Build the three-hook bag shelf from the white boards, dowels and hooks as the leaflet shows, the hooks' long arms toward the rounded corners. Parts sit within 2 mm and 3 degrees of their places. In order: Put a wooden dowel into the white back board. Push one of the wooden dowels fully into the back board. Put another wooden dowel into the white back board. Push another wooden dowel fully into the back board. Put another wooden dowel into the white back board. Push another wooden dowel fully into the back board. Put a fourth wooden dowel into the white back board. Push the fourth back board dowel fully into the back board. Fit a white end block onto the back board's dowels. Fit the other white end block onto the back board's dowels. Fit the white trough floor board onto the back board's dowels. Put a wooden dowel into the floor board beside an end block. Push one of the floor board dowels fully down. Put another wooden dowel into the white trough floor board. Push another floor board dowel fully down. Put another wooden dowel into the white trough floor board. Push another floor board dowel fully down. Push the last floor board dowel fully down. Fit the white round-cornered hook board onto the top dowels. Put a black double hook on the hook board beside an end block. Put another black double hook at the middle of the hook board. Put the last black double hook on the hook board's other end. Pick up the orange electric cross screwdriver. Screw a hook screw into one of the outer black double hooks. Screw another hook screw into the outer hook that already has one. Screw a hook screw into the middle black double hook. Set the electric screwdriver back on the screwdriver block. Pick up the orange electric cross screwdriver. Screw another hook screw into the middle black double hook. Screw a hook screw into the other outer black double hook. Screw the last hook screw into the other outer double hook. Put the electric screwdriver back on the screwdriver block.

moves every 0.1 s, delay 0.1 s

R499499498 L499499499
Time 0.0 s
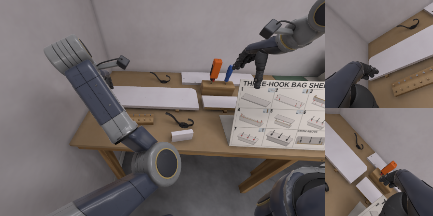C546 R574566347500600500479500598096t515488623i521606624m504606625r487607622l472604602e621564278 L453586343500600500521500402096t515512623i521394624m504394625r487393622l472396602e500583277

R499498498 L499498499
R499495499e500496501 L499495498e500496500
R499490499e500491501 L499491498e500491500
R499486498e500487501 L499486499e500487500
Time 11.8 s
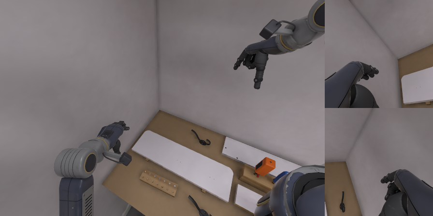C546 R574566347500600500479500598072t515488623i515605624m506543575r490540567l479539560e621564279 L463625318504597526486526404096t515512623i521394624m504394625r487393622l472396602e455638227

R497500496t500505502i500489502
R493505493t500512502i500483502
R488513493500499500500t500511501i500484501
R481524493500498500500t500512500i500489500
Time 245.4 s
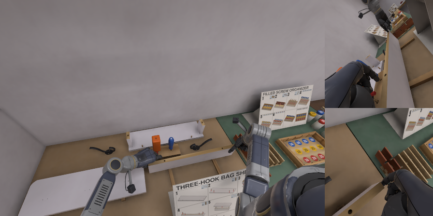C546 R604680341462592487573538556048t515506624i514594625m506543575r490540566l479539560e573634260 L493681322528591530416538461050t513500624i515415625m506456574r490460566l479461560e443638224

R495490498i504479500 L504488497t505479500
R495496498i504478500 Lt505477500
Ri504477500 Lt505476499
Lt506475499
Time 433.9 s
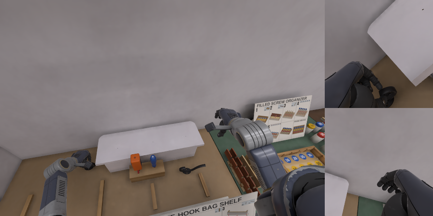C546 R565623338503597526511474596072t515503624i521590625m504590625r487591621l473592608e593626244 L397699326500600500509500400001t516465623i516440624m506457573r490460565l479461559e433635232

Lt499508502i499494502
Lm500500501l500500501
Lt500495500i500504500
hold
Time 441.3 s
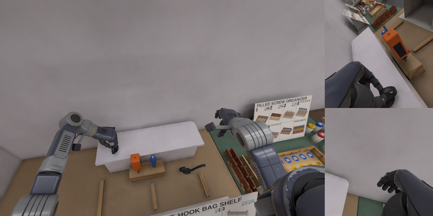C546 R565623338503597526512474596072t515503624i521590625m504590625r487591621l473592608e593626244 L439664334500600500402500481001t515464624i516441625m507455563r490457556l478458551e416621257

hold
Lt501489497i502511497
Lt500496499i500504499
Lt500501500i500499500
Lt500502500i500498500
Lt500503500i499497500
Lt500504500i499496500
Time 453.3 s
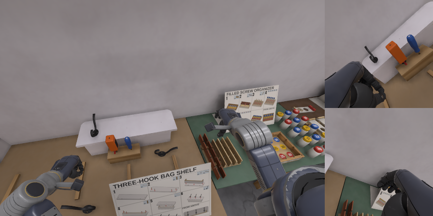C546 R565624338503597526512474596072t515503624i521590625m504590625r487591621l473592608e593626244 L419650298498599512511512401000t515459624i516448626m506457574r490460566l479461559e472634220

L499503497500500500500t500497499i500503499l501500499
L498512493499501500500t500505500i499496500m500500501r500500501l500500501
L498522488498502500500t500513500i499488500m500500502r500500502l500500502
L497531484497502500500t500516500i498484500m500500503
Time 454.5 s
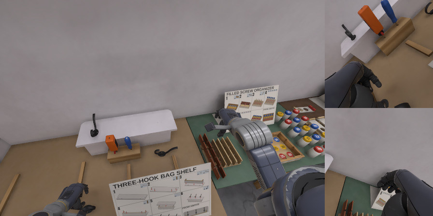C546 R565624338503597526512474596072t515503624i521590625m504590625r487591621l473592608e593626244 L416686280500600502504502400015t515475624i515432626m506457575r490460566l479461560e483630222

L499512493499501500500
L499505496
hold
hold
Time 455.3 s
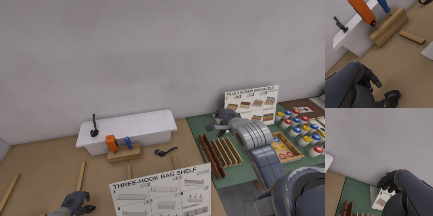C546 R565624338503597526512474596072t515503624i521590625m504590625r487591621l473592608e593626244 L416695275500600500503500400015t515474624i515432626m506457575r490460566l479461560e483630222

L500508499t500496499i500504499r500500499
Lt500500501i499500500m500500501r500500501l500500501
L500500499t500496499i500504499m500499500r500500499l500500499
Lt500502500i500498500m500500501r500500501l499500500
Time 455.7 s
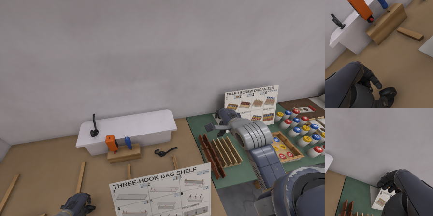C546 R565624338503597526511474596072t515503624i521590625m504590625r487591621l473592608e593626244 L416699274500600500504500400009t515470624i515436625m506457574r490460566l479461560e483630222

Lt500497500i500502501l501500500
Lt500498501i500502501l500500501
hold
Lt500496500i501506500
Lt500495500i501506500r500500499
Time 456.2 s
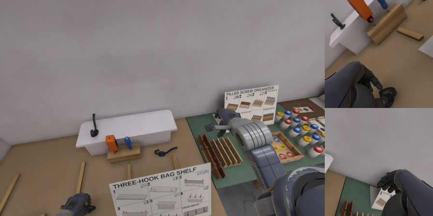C546 R565624338503597526512474596072t515503624i521590625m504590625r487591621l473592608e593626244 L416699274500600500504500400005t515467625i515438626m506457575r490460567l479461560e483630222

Lt500495500i501506500
Lt500496499i500504498l500500499
Lt501491497i501509496m500500497r500500498l501500498
Lt501486494i502514494r500500497l501500497
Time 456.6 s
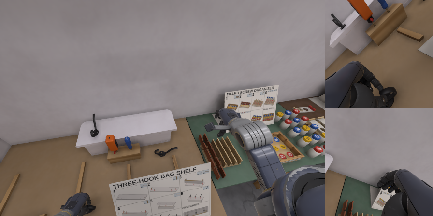C546 R565624338503597526512474596072t515503624i521590625m504590625r487591621l473592608e593626244 L416699275500600500504500400002t515466625i516441626m506457575r490460566l478461560e483630222

Lt501485495i502514495m500500497r500500497
Lt501485495i502515495m500500497r500500497l501500497
Lm500500497r500500497
Lm500500497r500500497l501500498
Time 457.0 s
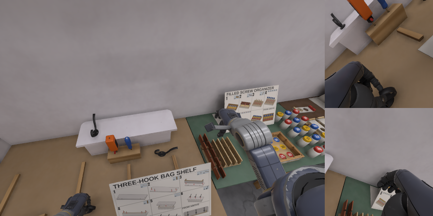C546 R565624338503597526512474596072t515503624i521590625m504590625r487591621l473592608e593626244 L416699274500600500504500400001t515465624i516442625m506456571r490460563l479461557e483630222

Lm500500497r500500497l500500498
hold
Lm500500497r500499497l500500498
hold
Lm500500497l500499498
hold
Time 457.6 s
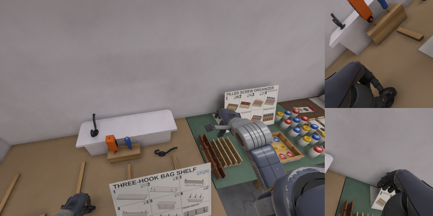C546 R565624338503597526512474596072t515503624i521590625m504590625r487591621l473592608e593626244 L416699274500600500504500400001t515465624i516442626m507456566r490459558l479461553e483630222

Lm500499498r499499499
hold
L499499499m500499498r500499499l500499499
L499492499
L500484499
L500480498r500498499l500499500
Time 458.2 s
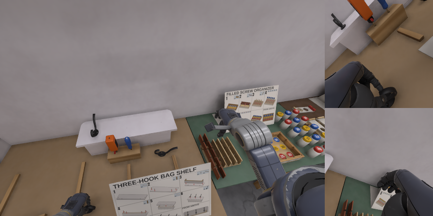C546 R565624338503597526512474596072t515503624i521590625m504590625r487591621l473592608e593626244 L416697275500600500504500400001t515465624i516442626m507455563r490458556l478459551e483630222

L500477498e504498502
L500470499e504498503
L500463499
L499457499t500501502i500499502m500502512r500503511l501503509
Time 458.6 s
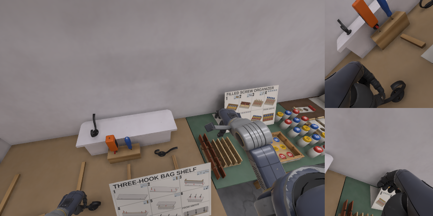C546 R565624338503597526512474596072t515503624i521590625m504590625r487591621l473592608e593626244 L416687274500600500504500400000t515459623i517448624m507455562r490457556l478458551e485629223

L500453499t500500502
L499452499t500499501i500501501
L499453499i500503499r500500502l500500502
L499460499t501491497i501510497m500499499r500500499l500499499e486507503
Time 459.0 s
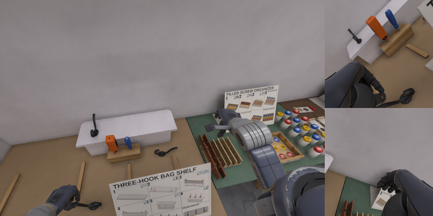C546 R565624338503597526512474596072t515503624i521590625m504590625r487591621l473592608e593626244 L416667274499600500504500400000t515460625i517447626m507457574r490460566l479461560e483630221

L500478499t501490497i502510497m500500497r500500497l501500497e492504504
L500494498500499499500t501495499i501505499m500500497l501500497e497502501
Lm500500497r500500497l501500497
Lt501495498i501505498m500500497r500500497
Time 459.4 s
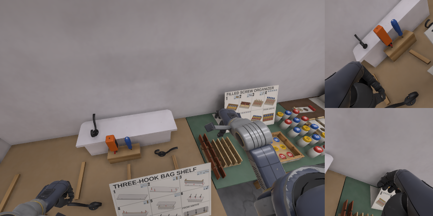C546 R565624338503597526512474596072t515503624i521590625m504590625r487591621l473592608e593626244 L416656274500600500504500400000t515459625i517448626m507457571r490460564l479461557e479632222

Lt501494498l500499498
Lt501495498m500500499r499499499
hold
Rt500498500i499503500m500495499r500499500
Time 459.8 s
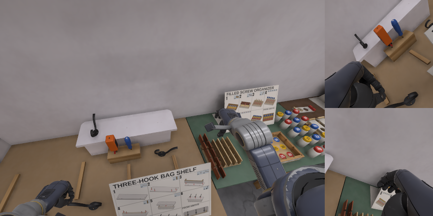C546 R565623338503597526512474596072t515503624i521590625m504590625r487591621l473592608e593626244 L416656274500600500505500400000t515459624i517448626m507457569r490459561l479460555e479632222

Rt500494500i497508500m500478491r500484497l501494502 Li500504499
Rt500489499i496512499m501458470r501458479l504468499 Lm500500499
Rt500487499i495512499m502461455r502454459l507448478
Rr502468450l505457456
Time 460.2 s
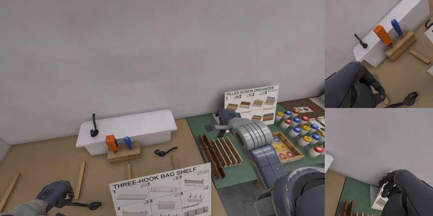C546 R565624338503597526512474596069t515495624i518600625m505557606r487560610l475571611e593626244 L416656274500600500505500400000t515459624i517448626m507457568r490459561l479460555e479632222

Rr502489466l502481454 Lt500496498
Rm501498493l499499472
Rm501499495r501500496l500501490
Rl501501497
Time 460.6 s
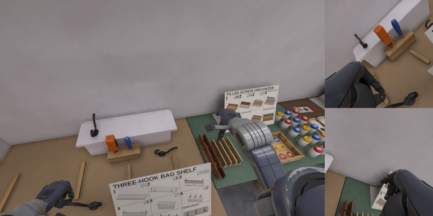C546 R565624338503597526512474596071t515488623i515604624m506543577r490540568l478539562e593626244 L416656274500600500505500400000t514460624i517448626m507457568r490459561l479460555e479632222

Rr500500499l501500499
hold
hold
R500489498500494499500t500505501i500498500 L496493505502497501500i501503499
R499478498500487498500t500514501i500490501 L493485512503493501500
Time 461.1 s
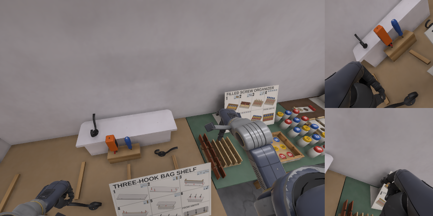C546 R565623338503597526510474596071t515488623i515604624m507543574r490540566l479539560e593626244 L416656275500600500505500400000t514460624i517448626m507457568r490459561l479460555e479632222

R491477493500484498500t500516501i500488501 L489478519505490501500t501496499
R484482488499483498500t500513500i500490500 L486473524507488502500
R481489486499483498500t500512500i500490499 L484470527507486502500
R480494486500482498500t500514500i500489500 L483469528508485502500
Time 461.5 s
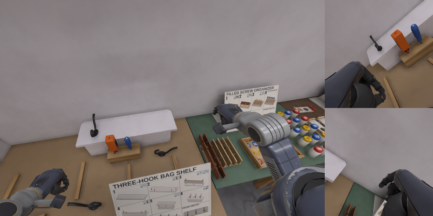C546 R561615335500597525486475596047t515505624i515591626m507543574r490540566l479539560e601620248 L410645284497600508521508403000t515460624i517448626m507457568r490459561l479460555e472634221

R478497484500482498500t500514500i500488500 L483469528508485503500
R477498483500482498500t500511500i500487500e508493497 L485470528508485503500
R475499482499482498500t500509500i500488500e508493500 L486472526507487502500
R474499482499482498500t501500500i500497500 L488475523506488501500
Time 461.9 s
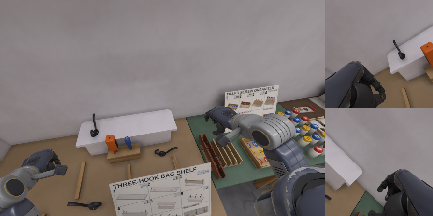C546 R551613328496597525460476588024t515520624i515575625m507543574r490540566l479539560e604617247 L404632298490598517541520411000t515460624i517448626m507457568r490459561l479460555e457637221

R473499481499482498500t501513497i501486497m500500498r500500498l500500498 L490481517505491501500
R473499481499482498500t500503500i500496500m500501500r499500500l500500499 L494488510504494501500
R474499481500481498500r499500500 L497494503
R474500481500481498500t500506499i501494499m499500500r500501500 L500497500
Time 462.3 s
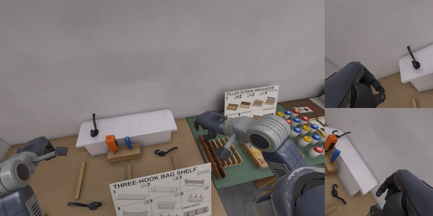C546 R539613320494597522436479574012t515528623i516566625m507543573r490540565l479539559e607615249 L400625305486597522551526418000t515460624i517448626m507457568r490459561l479460555e443637223

R474500481499482498500t502521494i503479493m500500497r500500497l500501498
R474500481499482498500t500499500i500502500m500500501r500500501l500500501
R473499482499482498500i498509502r500500501e505491523
R473499482499482498500m500500502l500500501
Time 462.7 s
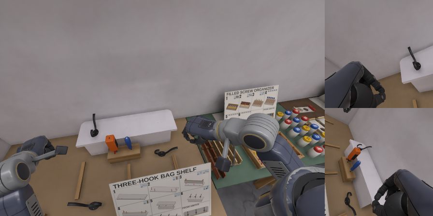C546 R528614312491598519417482554000t516536622i517558623m507544573r490540565l478539559e608613256 L400625305486597522551526418000t515460624i517448626m507457568r490459561l479460555e442637223

R473499482500482498500l501500500
R474500481500482498500
R476500482499484498500
R479499485499486499500
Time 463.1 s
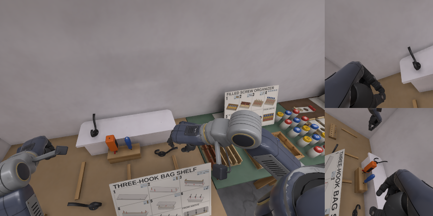C546 R516614304490598516405486529014t515526624i515567625m507544574r490540566l479539559e608609268 L400625305486597522551526418000t515460624i517448626m507457568r490459561l479460555e442637223

R488499491500492500500
hold
Lt500497498
R500499498500500500500
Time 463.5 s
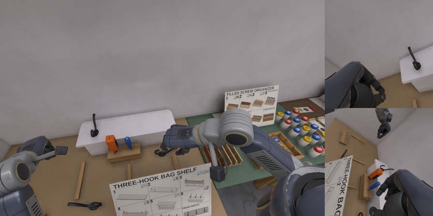C546 R512613301490598514403487520014t515526624i515567625m507544574r490540566l479539559e606608275 L400625305486597522551526418000t515460624i517448626m507457568r490459561l479460555e442637223

Li500502499
R500500499
L499500499 B501500501
B507502509
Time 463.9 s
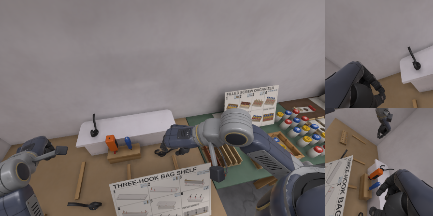C546 R512613301490598514403487520014t515526624i515567625m507544574r490540566l479539559e606608275 L400625305486597522551526418000t515460623i517448625m507457568r490459561l479460555e442637223

Li501503499 B518505525
B529508541
B539510554
B545513563
